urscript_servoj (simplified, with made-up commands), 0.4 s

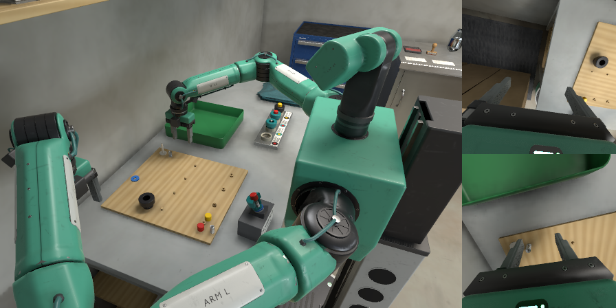R joints 97 42 -103 88 -84 82 -41, 652 -257 91, -1 -1 -100, -100 6 1, 63. L joints 104 57 -84 100 -80 106 -136, 571 340 278, 1 0 -100, 0 -100 0, 110. Torso joints 542. Camera 118 619 767, 27 -75 -60, -94 -35 2
right: servoj([1.6915, 0.7291, -1.8063, 1.5382, -1.4731, 1.4322, -0.7234])
right: rq_move(110)
left: servoj([1.8115, 0.9931, -1.4576, 1.7374, -1.3942, 1.8480, -2.3663])
left: rq_move(0)
set_torso([0.542])

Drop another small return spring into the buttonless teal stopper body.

right: servoj([1.6741, 0.5792, -1.7945, 1.3672, -1.4539, 1.4317, -0.7455])
left: servoj([1.8130, 0.9936, -1.4565, 1.7385, -1.3924, 1.8493, -2.3652])
